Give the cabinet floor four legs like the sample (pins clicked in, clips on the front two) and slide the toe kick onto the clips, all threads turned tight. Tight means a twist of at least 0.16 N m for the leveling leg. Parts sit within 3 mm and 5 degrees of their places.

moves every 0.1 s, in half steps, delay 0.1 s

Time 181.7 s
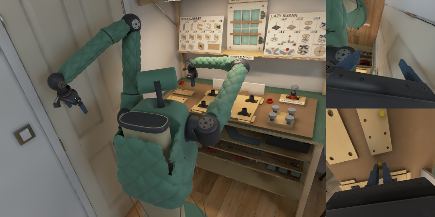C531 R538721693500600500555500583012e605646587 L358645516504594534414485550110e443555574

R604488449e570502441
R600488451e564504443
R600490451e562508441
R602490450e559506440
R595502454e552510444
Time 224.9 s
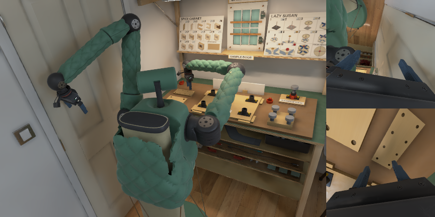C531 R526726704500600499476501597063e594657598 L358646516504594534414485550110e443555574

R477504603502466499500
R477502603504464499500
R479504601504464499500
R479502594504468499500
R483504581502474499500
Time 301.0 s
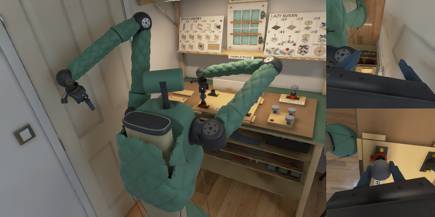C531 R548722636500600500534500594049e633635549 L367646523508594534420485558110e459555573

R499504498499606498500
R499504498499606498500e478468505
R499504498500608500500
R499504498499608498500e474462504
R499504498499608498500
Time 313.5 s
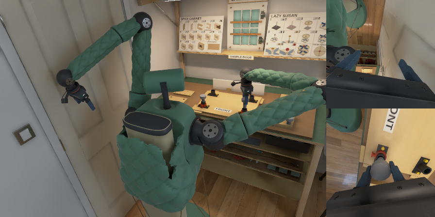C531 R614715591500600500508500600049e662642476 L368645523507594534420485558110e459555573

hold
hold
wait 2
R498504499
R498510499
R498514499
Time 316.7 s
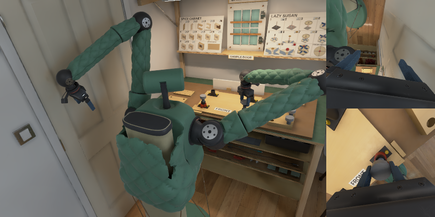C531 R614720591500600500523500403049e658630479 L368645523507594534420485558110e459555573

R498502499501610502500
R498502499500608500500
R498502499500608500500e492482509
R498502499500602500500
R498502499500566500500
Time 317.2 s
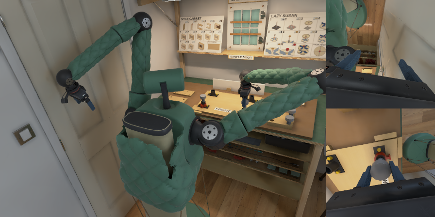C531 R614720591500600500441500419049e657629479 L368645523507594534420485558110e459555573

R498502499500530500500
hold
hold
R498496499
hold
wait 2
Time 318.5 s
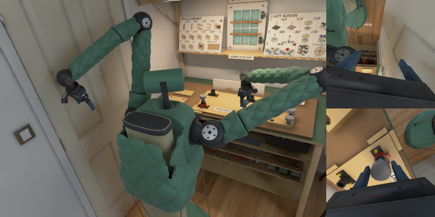C531 R614720591500600500421500439060e656627479 L368645523507594534420485558110e458555573

R496500501502420499500
R498500499500394500500e511526503
R499500498500384500500
R498496499500384500500e511526501
R498498499500384500500
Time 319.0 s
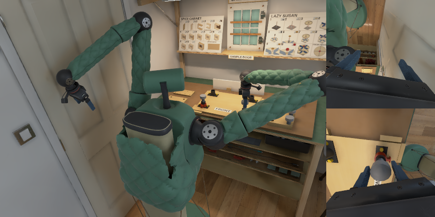C531 R614720591500600500496500400060e659634478 L368645523507594534420485559110e458555573

R496496501502386499500e507520504
R498496499502384499500
R498496499499386498500e506516505
R498498499499384498500
R496496501500386500500e507522504
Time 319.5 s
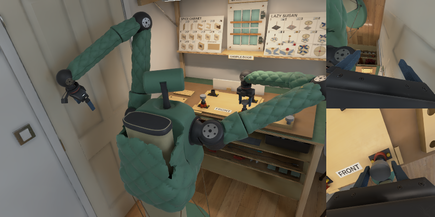C531 R614720591500600500578500437060e661638478 L368645523507594534420485558110e458555573

R498496499500386500500
R498496499500384500500e507520502
R496498499500384500500
R498496501500386500500e504514505
R498496499500386500500
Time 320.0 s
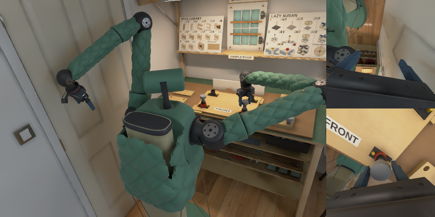C531 R614720591500600500594500533060e662643477 L368645523507594534420485558110e458555573

R498496499500384500500e505516503
R498498499500386500500
R498496501500384500500e504514505
R498498499500384500500
R496496499500384500500e504514505
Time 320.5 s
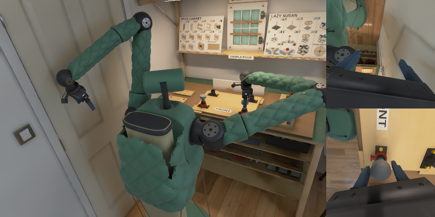C531 R614720591500600500510500600060e664648477 L368645523507594534420485558110e458555573

R496496499500386500500
R496496499500386500500e504512505
R498496499500384500500
R498496501502384499500e503514503
R498498501500386500500
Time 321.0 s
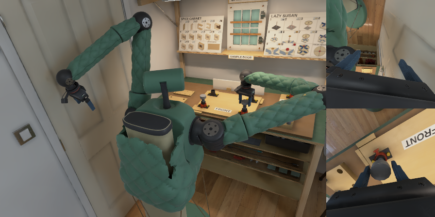C531 R614720591500600500426500568060e665650477 L367645523507594534420485559110e458555573

R498496499500386500500e502512506
R498496499500386500500
R498496499502420499500
R498498499500468500500
R498498499499494498500
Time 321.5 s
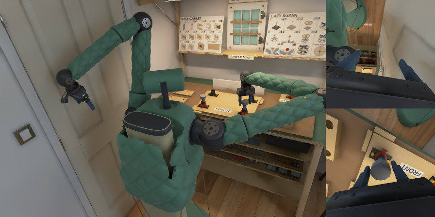C531 R614720591499600501401500489060e665654477 L368645523507594534420485559110e458555573

hold
R496496501500500500500
hold
R498496499500500500460
R498496499500500500460
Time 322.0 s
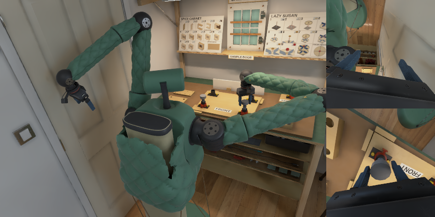C531 R614720592500600500401500488060e665654477 L368645523507594534420485558110e458555573

R498496499500500500460
R498498499500500500460
R498498499500502500490
R498500499500512500490e499494502
R498502499500528500490
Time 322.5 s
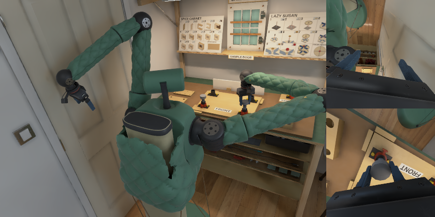C531 R614720592500600500401500489048e665654477 L367645523507594534420485558110e458555573

R498502499500560500500
R498504499500592500500e499496504
R498504499500610500500
R498504499500612500500e497490505
R498504499500610500500
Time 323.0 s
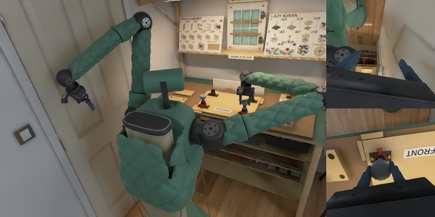C531 R614720591500600500416500554048e665652477 L367645523507594534420485558110e458555573

R498504499500612500500e496488507
R498504499500612500500
R498504499500614500500e496490507
R498504499500612500500
R498504499500614500500e496488507
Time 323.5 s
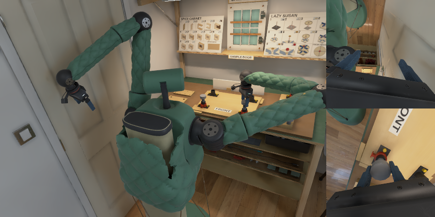C531 R614720591500600500509500600048e664648477 L367645523507594534420485558110e459555573

R498504499500614500500
R498504499500614500500e495486506
R498504499500612500500
R498504499500612500500e495486506
R498504499500612500500
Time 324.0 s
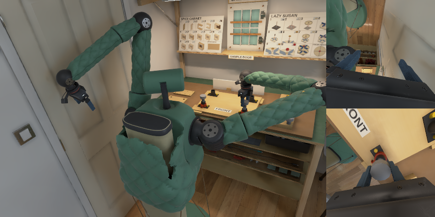C531 R614720591500600500584500555048e663645477 L367645523507594534420485558110e459555573

R498504499500614500500e496486507
R498504499500612500500
R498504499500614500500e495486506
R498504499500614500500
R498504499500616500500e494482506
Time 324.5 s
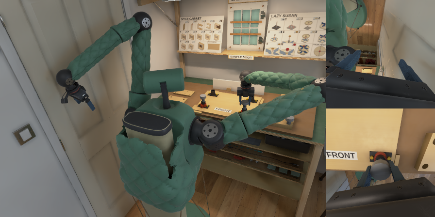C531 R614720591500600500586500450048e661640478 L367645523507594534420485558110e459555573

R498504499500612500500
R498504499500612500500e492480509
R498504499500612500500
R498504499500612500500
R498504499500612500500e492482509
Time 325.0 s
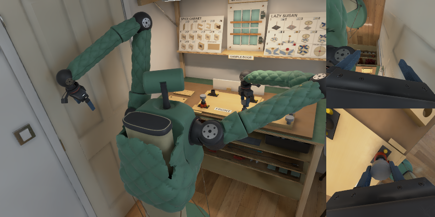C531 R614720591500600500516500401048e660635478 L367645523507594534420485558110e459555573

R498504499500614500500
R498504499500612500500e490478509
R498504499500610500500
R498504499500578500500
R498502499500534500500
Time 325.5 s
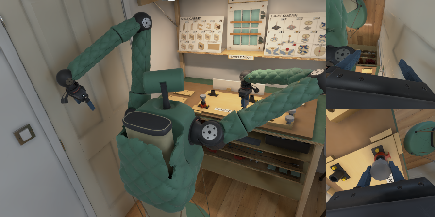C531 R614720591500600500427500432048e658630479 L367645523507594534420485558110e459555573

hold
hold
R498496499
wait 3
R498496499500500500512
hold
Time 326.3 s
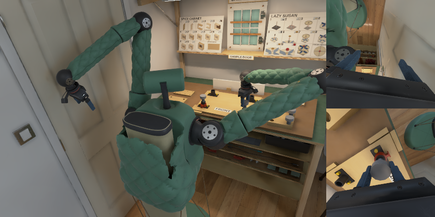C531 R614720591500600500422500437048e657629479 L368645523507594534420485558110e458555573

hold
hold
hold
R496500501500472500500
R496502501499428498500
R498502499501398498500e509524503
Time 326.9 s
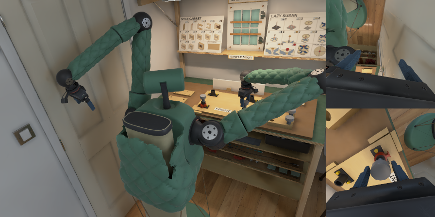C531 R614720592499600500427500432060e658630479 L367645523507594534420485558110e458555573

R498500499502386499500
R498498499500386500500e509522501
R498496499500384500500
R496494501500386500500e507520504
R496496499500384500500
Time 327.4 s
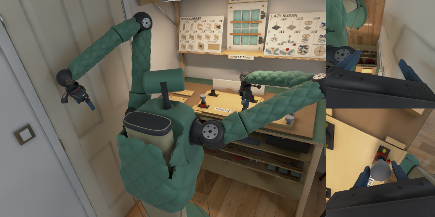C531 R614721591500600500515500401060e660636478 L368645523507594534420485558110e458555573

R498496499500384500500e507520504
R498498499502386499500
R498498501502386499500e506518505
R498498499500388500500
R498496499499384498500e506518505
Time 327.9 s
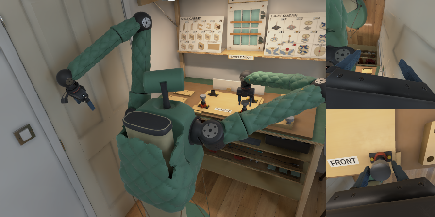C531 R614721592500600500596500471060e662642478 L368645523507594534420485558110e458555573

R496496499500384500500
R498496501500384500500e505516503
R498498501500388500500
R498496499502384499500e503514503
R498496499500386500500
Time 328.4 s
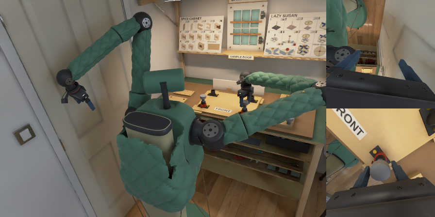C531 R614721592500600500574500567060e663646477 L368645523507594534420485558110e458555573

R498496499500384500500e505516503
R496498499500386500500
R496496499500384500500e504516505
R498496499500386500500
R498496501502382499500e503514503
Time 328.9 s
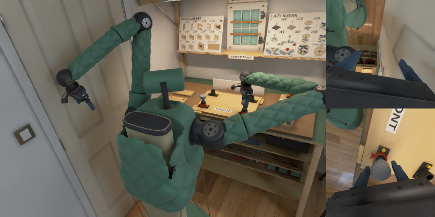C531 R614721591500600500481500598060e664650477 L368645523507594534420485558110e458555573

R498496501502384499500
R498496499499384498500e502508506
R498496499499384498500
R496496499500384500500e502510506
R498498499500384500500
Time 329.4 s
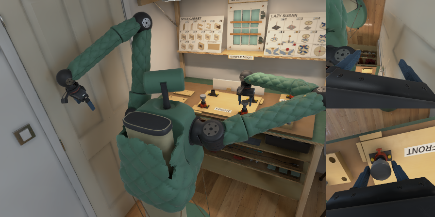C531 R614720592500600500406500533060e665653477 L367645523507594534420485558110e458555573

R498496499500414500500
R498498499500456500500
hold
hold
hold
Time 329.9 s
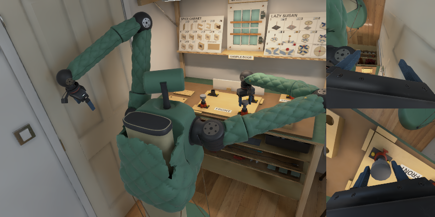C531 R614720591500600500401500484060e666655477 L368645523507594534420485558110e458555573

R496496501
R496496501500500500460
R496496499500500500460
R498496499500500500460
hold
R498496499499500498490
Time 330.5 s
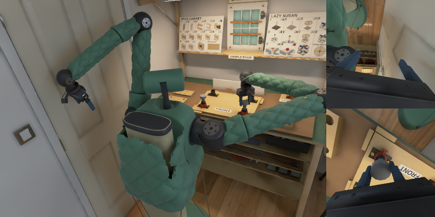C531 R614720592499600500401499484049e666655477 L368645523507594534420485558110e458555573

R496496499499500498490
R498498499500504500490
R498500499500516500500e499498504
R498502499500534500500
R498502499499566498500e498492507
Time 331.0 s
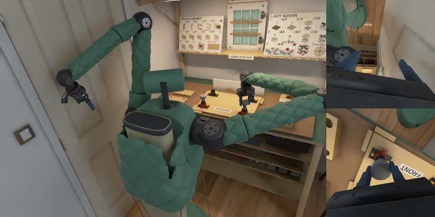C531 R614720592499600500400499492049e665654477 L368645523507594534420485558110e458555573

R498502499500596500500
R498502499500610500500e496492507
R496502499500612500500
R496502499498614501500e496486507
R496502499498614501500
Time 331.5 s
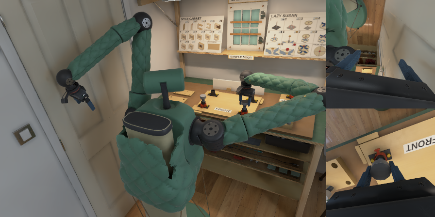C531 R614720592500600501429499570049e665652477 L368645523507594534420485558110e458555573

R496502499498614501500e497490509
R496502499500614500500
R496502499498614501500e496486507
R496502499498614501500
R496502499498612501500e496486507
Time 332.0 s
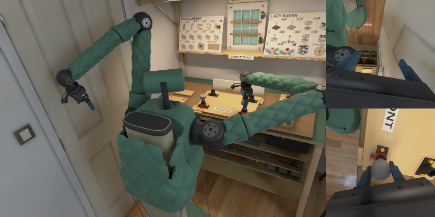C531 R614721592500600501521500598049e664649477 L368645523507594534420485558110e458555573

R496502499500614500500
R496502499500614500500e496488507
R496502499500612500500
R496502499501614502500e495486506
R496502501501612502500
